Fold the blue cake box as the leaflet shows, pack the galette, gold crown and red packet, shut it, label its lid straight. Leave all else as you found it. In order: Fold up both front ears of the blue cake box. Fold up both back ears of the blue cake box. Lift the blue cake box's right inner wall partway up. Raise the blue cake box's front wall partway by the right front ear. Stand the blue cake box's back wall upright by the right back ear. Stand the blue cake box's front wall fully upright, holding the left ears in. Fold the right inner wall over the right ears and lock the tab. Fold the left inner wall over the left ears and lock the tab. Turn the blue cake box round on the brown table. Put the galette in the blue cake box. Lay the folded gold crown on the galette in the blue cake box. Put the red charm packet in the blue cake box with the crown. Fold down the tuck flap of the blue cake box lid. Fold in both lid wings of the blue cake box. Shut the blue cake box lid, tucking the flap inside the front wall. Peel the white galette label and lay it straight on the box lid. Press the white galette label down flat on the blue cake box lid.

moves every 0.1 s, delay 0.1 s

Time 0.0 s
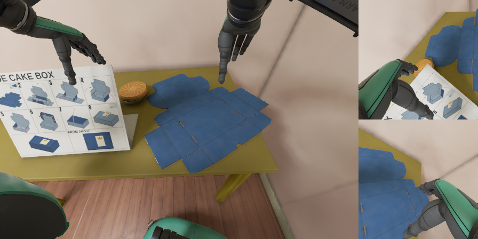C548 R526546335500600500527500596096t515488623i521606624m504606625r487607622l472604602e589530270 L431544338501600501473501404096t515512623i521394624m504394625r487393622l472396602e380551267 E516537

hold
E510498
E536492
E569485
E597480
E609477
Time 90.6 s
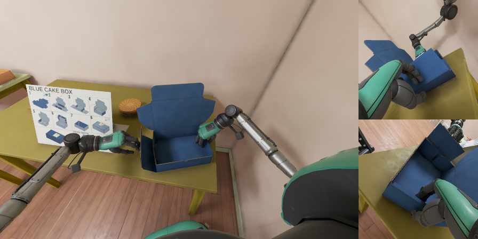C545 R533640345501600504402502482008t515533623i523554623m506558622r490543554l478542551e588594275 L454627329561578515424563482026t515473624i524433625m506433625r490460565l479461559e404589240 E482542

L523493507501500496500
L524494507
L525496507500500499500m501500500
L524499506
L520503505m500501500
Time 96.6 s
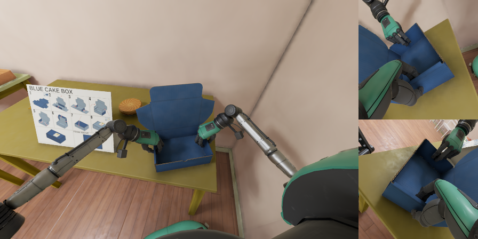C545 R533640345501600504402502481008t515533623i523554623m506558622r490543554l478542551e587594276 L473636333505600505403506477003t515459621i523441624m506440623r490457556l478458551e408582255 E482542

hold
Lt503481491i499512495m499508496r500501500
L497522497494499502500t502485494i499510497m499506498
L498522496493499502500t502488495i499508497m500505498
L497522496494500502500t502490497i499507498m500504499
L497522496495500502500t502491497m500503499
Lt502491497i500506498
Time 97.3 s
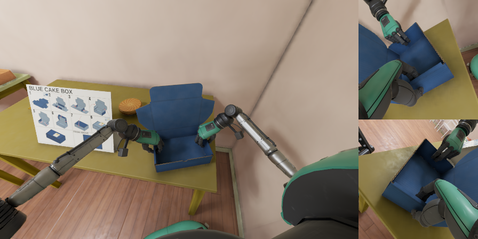C545 R533640345501600504402502481008t515533623i523554623m506558622r490543554l478542551e588594276 L473636333504600503403504477004t515460621i523441624m506440622r490456554l478458551e409581256 E482542

L497522496495500502500t502491497m500502499
L497521496495500503500t502492497i499505498
L497521496m500501500
L497522496495500503500t501490497i499506498m500503500
Lr500500502
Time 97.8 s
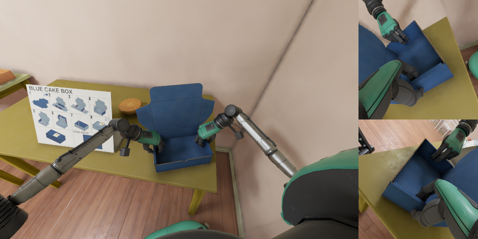C545 R533640345501600504402502481008t515533623i523554623m506558622r490543554l478542551e588594276 L474637333501600502403501477005t515461622i523442624m506440622r490457554l478458551e409581257 E482542

Li499506499
hold
Lt502490497
hold
R502513500t503521493i499497499m500497499 L496519496t502485494i499509497m499505498
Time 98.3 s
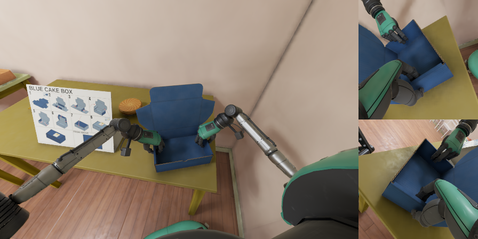C545 R533640345501600504402502481008t515533623i523554623m506558622r490543554l478542551e588594276 L474637333499600502403499477005t515462622i523442625m506441623r490457553l478458551e410581257 E482542

R502510499t503523492i499496498m500496498 L496515496t502483493i499510496m499506497
R502506499t503525491i499494498m500495498 L496510497t503481492i499511496m500507497
R502502499 L497505498
R502498499 L497500499
R502494500i499493497 L498495499497499500500
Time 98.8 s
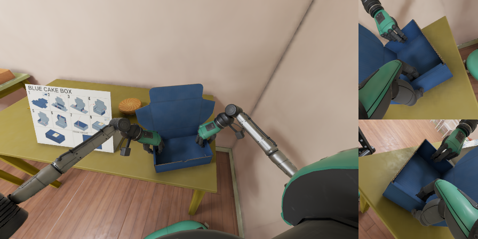C545 R533639343501600503402502481005t514535623i522554624m506555622r490544555l478542551e588593275 L474637331498600500403498477004t515461622i524442625m506441623r490457554l478458551e409580256 E482542

R501492500t503522491 L499493498
R501494500i499491496m499495498 L499495498
Rt502522491i498488495m499492497
hold
R501500501
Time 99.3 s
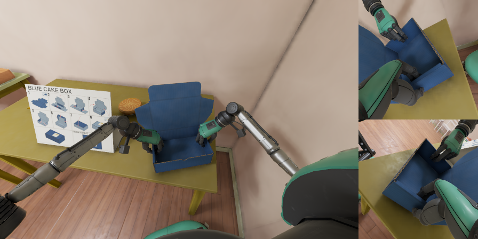C545 R533637343501600501402501482004t515537623i523556624m506556623r490544556l478542551e589593275 L473634330498600498403498476004t515461622i524442625m507441623r490457556l478458551e409580256 E482542

B500501499
B500505492
B501512482
B502520471
B503527461
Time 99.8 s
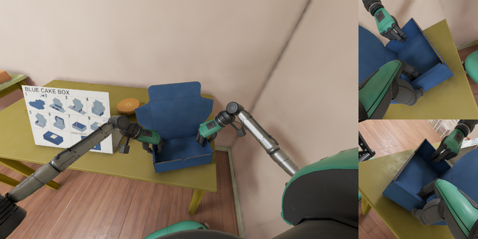C545 R533637343500600500402500482004t515536623i523555624m506556623r490544556l478542551e588593274 L473634330498600497403497476004t515461622i524442625m507441623r490457556l478458551e408580256 E482542

B503534452
B504540443
B505544435
B506548429
B507551424
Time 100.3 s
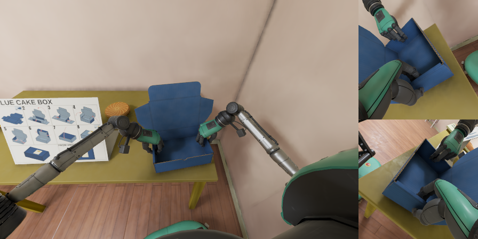C545 R533637343500600501402501482004t515536623i523555624m506556623r490544556l478542551e588593275 L473634330498600498403498476004t515461622i524442625m507441623r490457556l478458551e409580256 E482542

B508554421
Lt502482493i497511496m499508497 B508556418
B507556418
B507555419
B507554421
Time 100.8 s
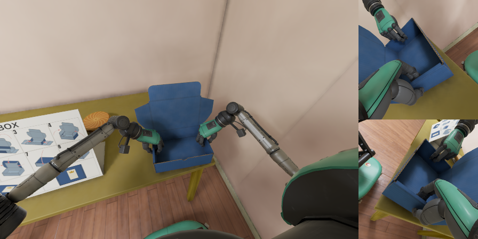C545 R533637343501600501402501482004t515536623i523555624m506556623r490544556l478542551e589593275 L473635330498600497403498476004t515461622i523442625m506441624r490457556l478458551e409580256 E482542

L500501501 B507551424
Lm499509496 B506548430
B506543437
B505538444
Rt503522492m499491496 B503532452
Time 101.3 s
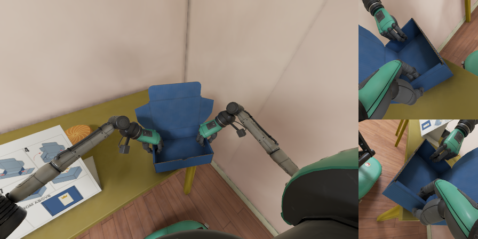C545 R533637343501600501402501482004t515536623i523555624m506556623r490544556l478542551e589593275 L473635331498600498403498476004t515460622i523442625m506441624r490457556l478458551e409580256 E482542

B502526462
B501519472
B501512483
hold
hold
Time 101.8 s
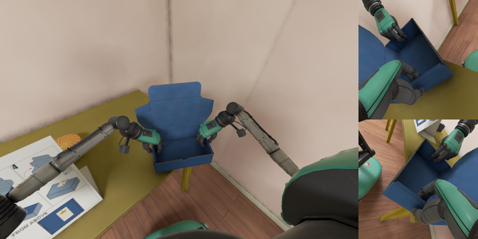C545 R534637343501600501402501482004t515537624i523555624m505556623r490544556l478542551e589593275 L473635330498600498403498476004t515461622i523442625m506441624r490457556l478458551e410580256 E482542

hold
hold
hold
R498499500 L498499500
R492497503 L491497505500501500500
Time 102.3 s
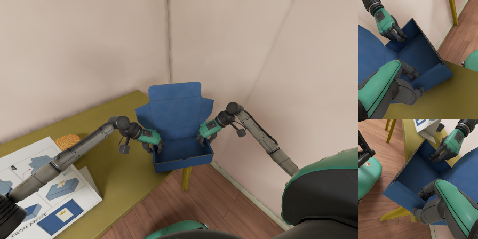C545 R533637343501600501402501482004t515537624i523556624m505556623r490544556l478542551e589593275 L473635330498600498403498476004t515460622i523442625m506441624r490457556l478458551e409580256 E482542

R485494507500501500500 L484494510
R480495510500502500500 L479494513500502500500
R477497510500503500500 L476497515500502500500
R476499510 L476500515500502500500
R476500510500502500500 L476500515500502500500
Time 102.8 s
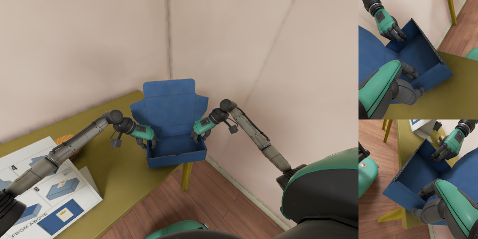C545 R525635346501600500401501484004t515537624i523555624m505556623r490544556l478542551e584594279 L465633335498600497402498479004t515461623i523442625m506441624r490457556l478458551e409577258 E482542

R477500511501502500500 L476500515500502500500
R477501510501502501500 L476501514501502501500
R482503508500502500500 L481503511
R487505505t503521491i498488495m500491494 L486505509500501501500
R494507502 L493507504t502483493m500510495
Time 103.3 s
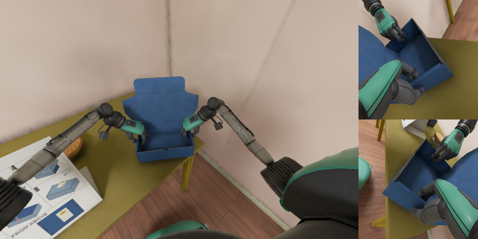C545 R514636351501600500401501487004t515537624i523555624m505556623r490544556l478542551e575594285 L453634343498600498402498482004t515461623i523442625m506441624r490457556l478458551e411575262 E482542

R499508501 L498508501
R501506500 L500507499
hold
L499503500500500500500
hold
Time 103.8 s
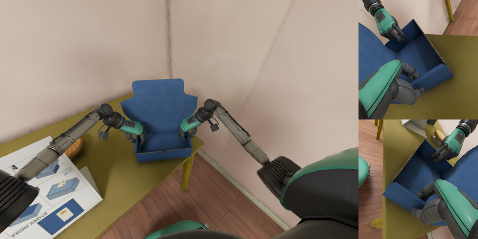C545 R512639353501600501401501488004t514536624i523555624m506555622r490544555l478542551e573595285 L452636344498600498402498483004t515461623i523442625m506441623r490457555l478458551e413575264 E482542

L499502500
Rt503517494i499491497m500494497 Lt501487495i499508497m499507497
Rt501506498i500497499m500498499 L499501500t500495498i500503499m500502499
R501500500t500499500i500501500m500501500 Lt500501500i500499500m500499500
R501499500t500499500m500501500 L499500500t500501500i500499500
Rt500498500i499502500m500502500 Lt500502500i500498500m500498500
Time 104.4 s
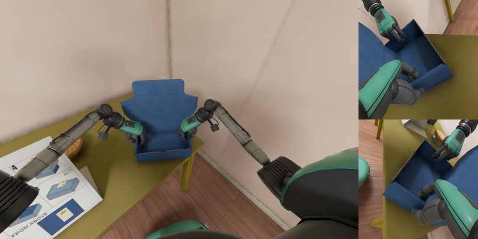C545 R512639352501600501401501488007t514534624i523557625m506557622r490544555l478542551e574595285 L452636344498600498401498483007t515462623i523440625m506440624r490457556l478458551e413575264 E482542

R500498501t500498500i500502500m500502500 L499499500t500502500i500498500m500498500
R500496500500501501500t500493500i500506500m500506500r500499501l500499501 L500497500t500507500i500494500m500494500r500501501l500501501
R500488499500501502500t500489500i501514500m500515502r500499502 L500488499501500498500t500513501i500489500m500488501r500500503l500500503
R500478498499501503500m500513502r500498503l501498505 L501477498502500496500t500512501i500491500m500490501r500501505l500501504
R499471498499502503500t501494500i501508501m500507502r500498507l501499504 L501471497502500495500t500508501m500495501r500503505l501503504
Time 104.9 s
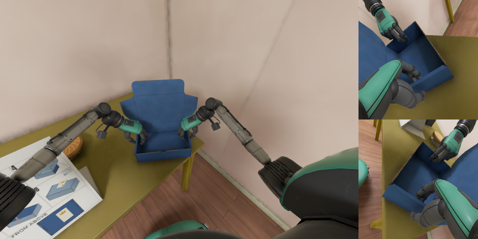C545 R512635352499600500401499489027t514526624i523567625m506568624r490543557l478541552e574594285 L451633344499600499401499483026t515472623i524431625m506430624r490457558l478458553e412574263 E482542

R498469497500502504500r500499504 L500469497502500495500t500504501m500500501r500502506l501503504
R500465498499502504500l500500502 L499465498501500495500r500500503e486491495
R501462499497503504500r500500502 L500461499499497495500r500499503l500500503
R498465500491513504500l500500502 L502465500492487493500r500500502
R494473500483524505500 L505473501485477491500
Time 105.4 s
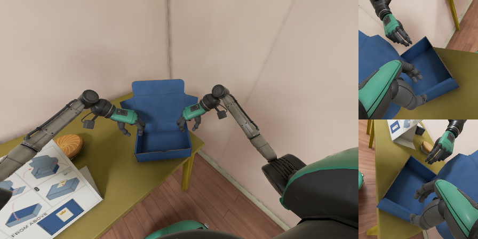C545 R512617351492600497400492495035t515522624i524572626m506572625r490541563l478539557e576593286 L452615343508600500403508479035t514478625i523428625m506428626r490459564l478461559e405571260 E482542

R492479500477532506500r500500502l501500502 L507479502479469489500r500501501
R492483500474535506500 L508483502476464487500
R492485499473537506500e490510490 L508485501475462487500
R492485498473538506500r500499501l500500501 L508485500475463487500
R492485497473538506500 L508484500476463487500e487500486
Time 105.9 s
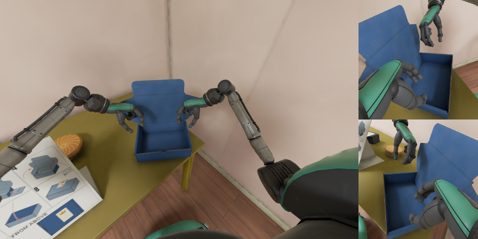C545 R507607350470589466417494556035t515522624i524572626m506572625r490541565l479539559e573595284 L456605342538589475434506425035t514478625i523428625m506428626r490460566l478461559e402571257 E482542

R492485497473537506500 L507485499475462487500
R492485497473537506500 L508485498475462487500
R492485496473538506500 L509485498475463487500
R492485495473538506500 L509485497475463487500
R492485494473537506500e480510485 L509485497475463487500
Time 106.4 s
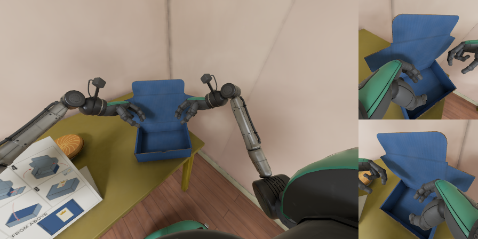C545 R502598348434564460469526592035t515522624i524572626m506572625r490540566l478539560e569601276 L462596342574564478493475403035t515478625i523428625m506428626r490460566l478461559e396571250 E482542

R492485494473537506500e482508489 L509485496475462487500
R490485494473538506500e490505493 L510484496475462486500
R490485494473538506500e498501499 L511484496475463486500
R491484493473537507500e495499504 L511484496474463487500
R490484493473537507500e493497509 L512484496474463487500
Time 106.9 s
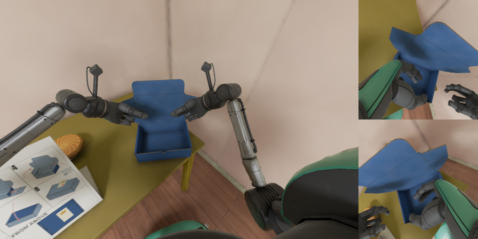C545 R496589346410541489522568570035t515522624i524572626m506572625r490540566l478539560e562605271 L468587341591540512538432437035t515478625i523428625m506428626r490460566l478461559e392570246 E482542

R490485493474535506500e495495514 L512485496476465488500
R493489496483522504500e499495512 L507489498485477492500
hold
R500500500499501500500
hold
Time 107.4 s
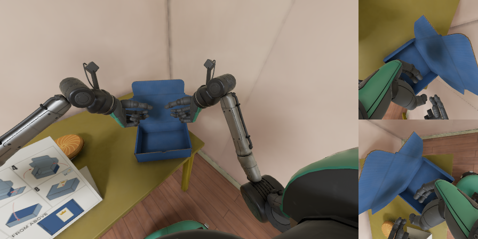C545 R493584344407535514538586534035t515522624i524572626m506572625r490540566l478539560e560603275 L471582341586534539545414476035t515478625i523428625m506428626r490460566l478461559e394569250 E482542

R500500500500500500500
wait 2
L501499499
R501499499 L501499498
hold
L500499499
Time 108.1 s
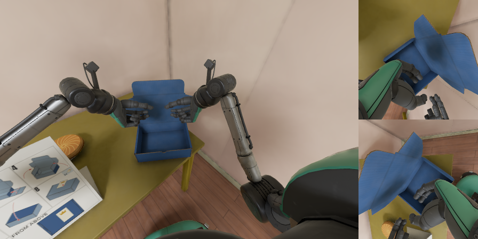C545 R493584344408535515538586534035t515522624i524572626m506572625r490540566l478539560e560603275 L471581341586534538545414476035t515478625i523428625m506428626r490460566l478461559e394569250 E482542

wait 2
Lt501500500i500499500
Lt510493500i502485501m500493502r500500502
Lt537478494i506459494m500469503r500501518l501502506
Lt550458480i509438478m500444495r496472549l495489534
Lt540444464i508447472m499434479r490421546l482451544
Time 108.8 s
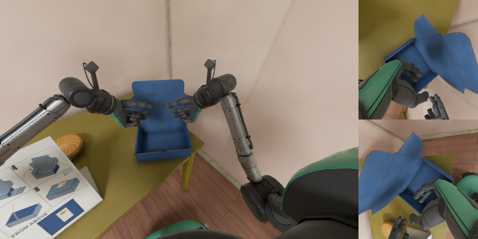C545 R493584344408535515538586534035t515522624i524572626m506572625r490540566l478539560e560603275 L471581340586534538545414476042t529471625i526411626m507418628r490461571l479462561e394569250 E482542

Lt517453467m499448471r487394507l470418516
Lt505476480i502490489m499472477r491420477l476431492
Lt500492493i501493491m500488487r497469480l491465481
Lt499497498i501493492r499491490l499488487
hold
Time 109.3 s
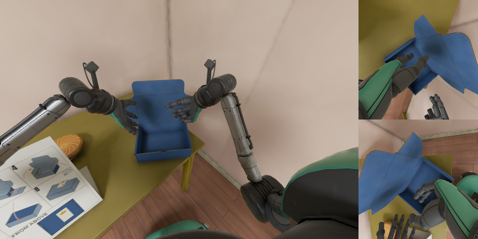C545 R493584344408535515538586534035t515522624i524572626m506572625r490540566l478539560e560603275 L471581340586534538545414476048t570415587i534359600m506345600r477355597l451382589e394569250 E482542

Rt509504501i501511500m500504501r500500501
Rt532518496i504534496m500526504r500500516l501499504
Rt549539483i507555484m500552498r497520545l497506528
Rt542556466i508556473m500565483r491569550l484540544
Rt521550466m499557471r487606509l470576522
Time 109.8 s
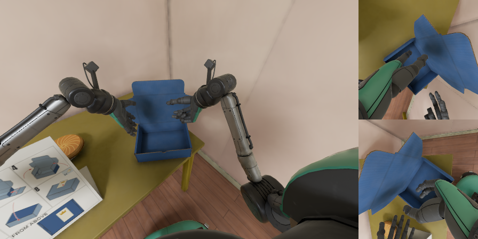C545 R493584344408535515538586534049t547538621i528606622m506599629r490540586l482539568e560603275 L471581340586534538545414476049t569412587i534354593m506343597r477352594l451376582e394569250 E482542

Rt504531477i503518484m499533475r490587481l474572497
Rt500510492i502509490m499515485l488545480
Rt497503499r499510489l498517485
Rt498501499
Le495490501
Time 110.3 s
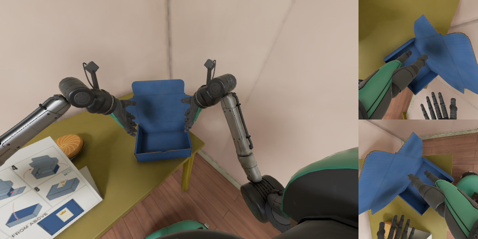C545 R493584344408535515538586534049t570586588i534646594m505655600r477647594l449621585e560603275 L471581340586534538545414476049t569412587i534354593m506343597r477352594l451376582e394569250 E482542

Le489478501
Le486470501
Le488469502
R500500500 L499499500e490469502
Le492469502
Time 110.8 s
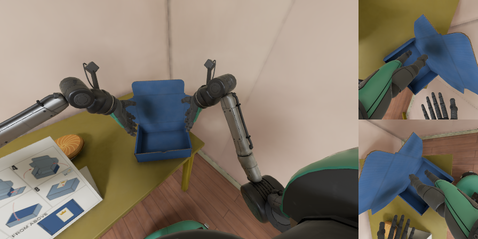C545 R493584344408535515538586534049t568587587i535646593m505656599r477648593l450624582e561603275 L472581340586534538545414476049t569412587i534354593m506343597r477352593l451376582e389558251 E482542

L499499500e493470501
Le495469502
Le497477501
L499499500
L499499500500500500500
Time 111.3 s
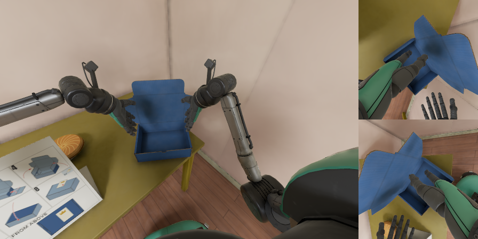C545 R493584344408535515538586534049t568587587i535646593m505656599r477648593l450624582e560603275 L472581340586534538545414476049t569412587i534354593m506343597r477352593l451376582e386543251 E482542

hold
hold
hold
L501500500 B500504499
B499513498
B499525496
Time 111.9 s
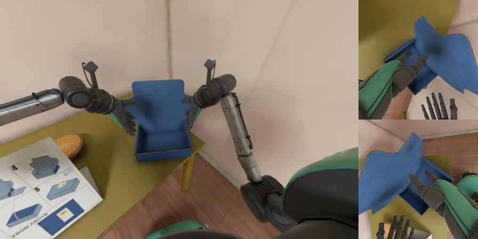C545 R493584344407535515538586534049t568587587i535646593m505656599r477648593l450624582e560603275 L471581340586534538545414476049t569412587i534354593m506343597r477352593l451376582e386543251 E482542

B499536495
B498545493
B498551493
B498553492
B498552492
